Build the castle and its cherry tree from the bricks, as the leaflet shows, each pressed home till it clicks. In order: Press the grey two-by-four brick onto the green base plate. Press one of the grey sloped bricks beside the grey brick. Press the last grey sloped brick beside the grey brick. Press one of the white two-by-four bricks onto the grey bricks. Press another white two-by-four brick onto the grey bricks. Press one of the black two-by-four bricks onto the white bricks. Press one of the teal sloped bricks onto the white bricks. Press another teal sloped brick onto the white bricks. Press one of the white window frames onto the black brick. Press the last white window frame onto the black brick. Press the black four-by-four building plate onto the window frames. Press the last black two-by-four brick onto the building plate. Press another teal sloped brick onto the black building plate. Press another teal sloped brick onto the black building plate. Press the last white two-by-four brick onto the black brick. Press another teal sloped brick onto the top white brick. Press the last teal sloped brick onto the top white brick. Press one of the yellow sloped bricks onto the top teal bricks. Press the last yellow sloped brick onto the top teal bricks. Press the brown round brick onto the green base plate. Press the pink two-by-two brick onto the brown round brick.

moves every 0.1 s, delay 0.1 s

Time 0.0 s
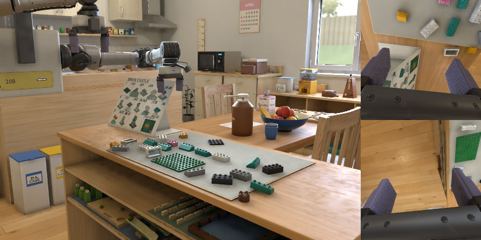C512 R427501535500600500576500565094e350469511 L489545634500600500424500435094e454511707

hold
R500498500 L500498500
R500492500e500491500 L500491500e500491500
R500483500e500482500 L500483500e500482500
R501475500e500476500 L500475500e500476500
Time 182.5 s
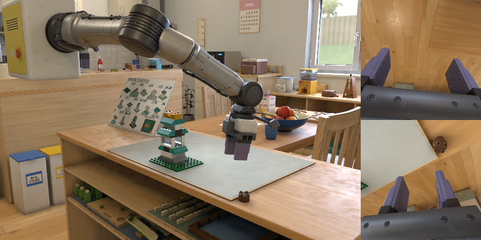C512 R541577482486599497529501404046e480489462 L363523731500600500562500422094e289489699

R517538476499525501500e527516530
R511535485500514500500
R506528493500505500500
R501519498
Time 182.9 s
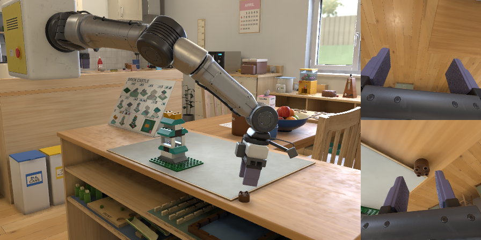C512 R547591473484599501499501400046e489495473 L363523731500600500562500422094e289488699

R500511501
R500504501
hold
hold
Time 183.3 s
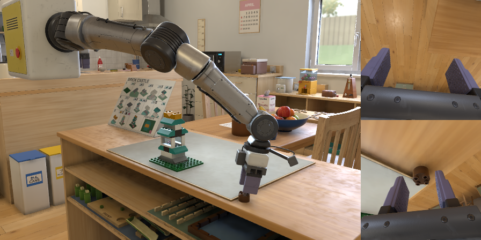C512 R547595473484599501499500400046e491498476 L363523731500600500562500422094e289488699

R500500500
R500501500
R500503500
R499506500
R498510500
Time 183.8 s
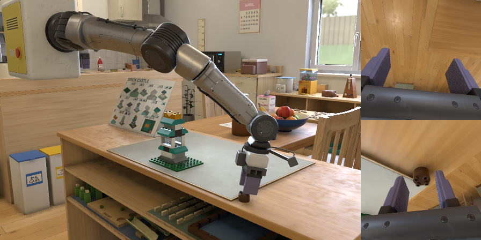C512 R547596473484599500499500400046e492498476 L363523731500600500562500422094e289488699

R497514500500500499472
R498513500
R498509500
hold
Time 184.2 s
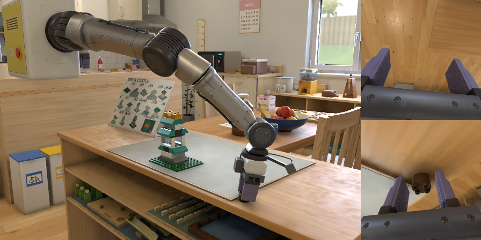C512 R546601473484599501499500400046e492501478 L363523731500600500562500422094e289488699

R500501500
hold
hold
hold
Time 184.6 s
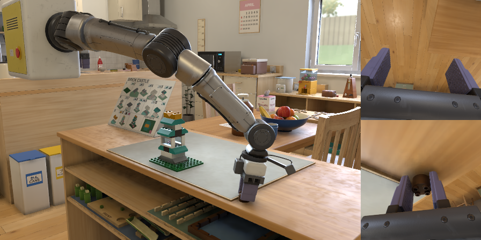C512 R546601473484599501499500400030e492502478 L363523731500600500562500422094e289488699

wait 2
R499494500
R497486503500501500500
R490478512500508500500
R481476524500515501500
R472480534500518501500
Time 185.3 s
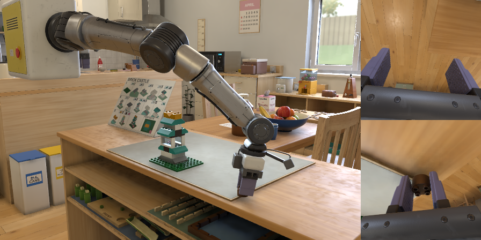C512 R545596475485599501495500400030e490497474 L363523731500600500562500422094e289488699

R468486539500518500500
R465491542500517500500
R465494542500516500500
R465496542501516501500
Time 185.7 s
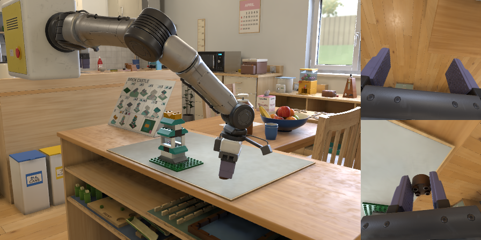C512 R532590490485599504471500404030e482490464 L363523731500600500562500422094e289488699

R465498542501516501500
R465500542500516501500
R465500543500515500500
R465502542500516500500
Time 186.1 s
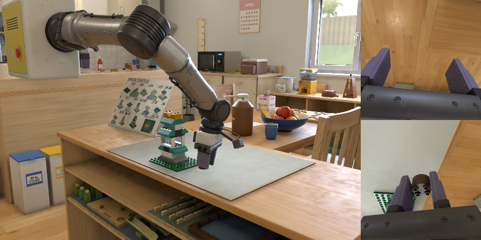C512 R518588507486599507450500413030e479489462 L363523731500600500562500422094e289488699

R466504541500517500500
R469506538500517500500
R473507533501516500500
R481509521501510501500e511505511
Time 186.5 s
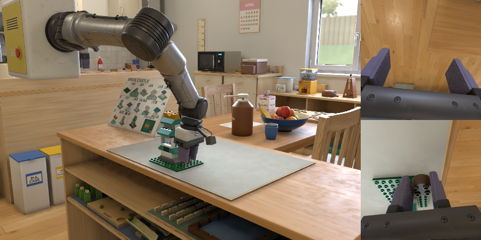C512 R504590524489599510432500427030e482491464 L363523731500600500562500422094e289488699

R490510511500504501500e510502510
R498506504500501500500
hold
hold
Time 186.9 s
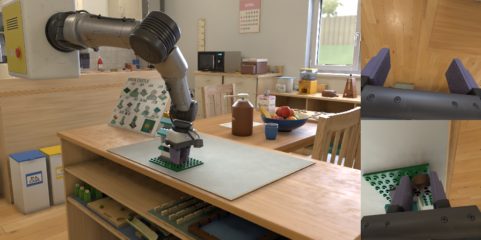C512 R499593531490599512426500433030e486492468 L363523731500600500562500422094e289488699

hold
R500505500500499500500
R499509500
R499509500
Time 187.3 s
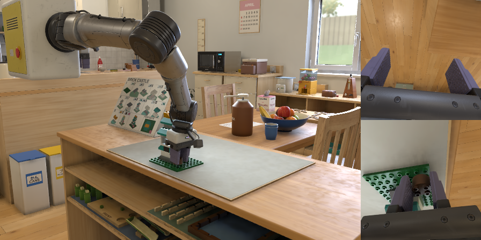C512 R499594530490599512426500433030e486492468 L363523731500600500562500422094e289488699

R499506500
R499504501
hold
R499500500
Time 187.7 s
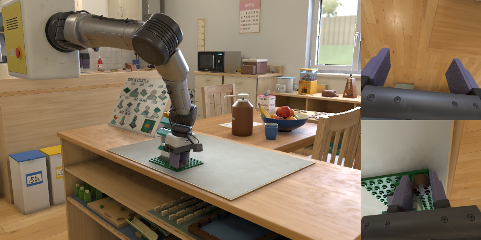C512 R499597530490599512426500433030e487493470 L363523731500600500562500422094e289488699

R500500499
hold
R502500499
R502501500
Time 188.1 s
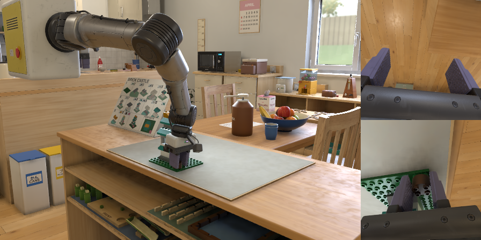C512 R499597530490599512426500433030e487493470 L363523731500600500562500422094e289488699

R501501501
R499503501
R498505501
R497508500
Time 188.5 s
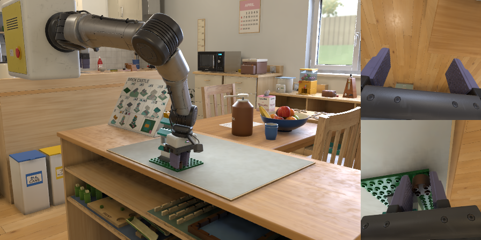C512 R499597530489599512426500433030e487493470 L363523731500600500562500422094e289488699

R497510500
R497508500
R497508500499500500500
hold
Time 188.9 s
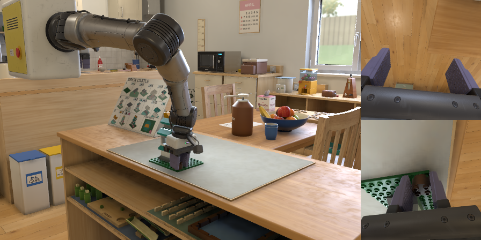C512 R499598530490599512426500433030e487494470 L363523731500600500562500422094e289488699

hold
R498504500
R500501500500500500511
R500500500
hold
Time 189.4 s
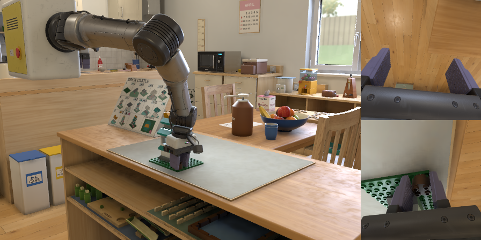C512 R499598530490599512426500433030e487494470 L363523731500600500562500422094e289489699

hold
hold
hold
R500499500
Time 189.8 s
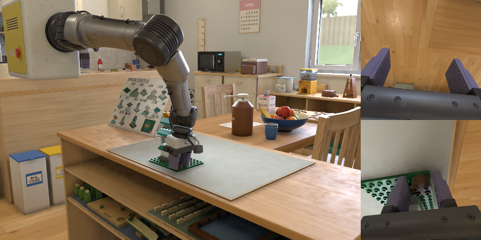C512 R499598530490599512426500433041e487494470 L363523731500600500562500422094e289488699

R501493498
R505486496500500500506
R516477497
R528473503
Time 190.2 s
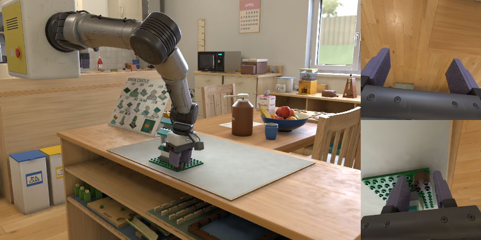C512 R500594529490599511426500433041e486493468 L363523731500600500562500422094e289488699

R537476517
R539484530
R535491542e528503535
R528495548500499500500e529503540
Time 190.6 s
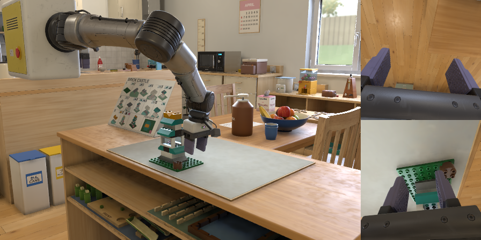C512 R515585537489599512426500433047e488492471 L363523731500600500562500422094e289488699

R519498552e528505544
R510501554e525507545
R501503556e522506545
R495504556
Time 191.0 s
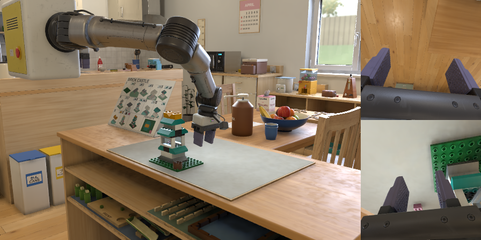C512 R521585559489599511427500432047e500493488 L363523731500600500562500422094e289488699

R488504555
R482505553
R475506549500499500500
R471507547e508507541
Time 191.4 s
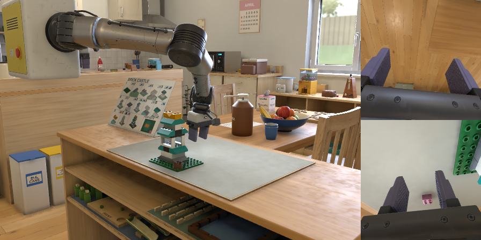C512 R516587581489599511427500432047e506497506 L363523731500600500562500422094e289488699

R467506545e506506540
R464507542e504507539
R463508535
R467509527
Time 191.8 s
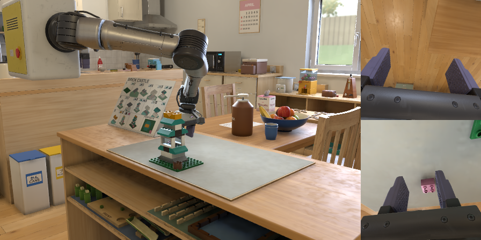C512 R502590599489599511427500431047e509500523 L363523731500600500562500422094e289488699

R477508517
R487508509
R494505503
hold
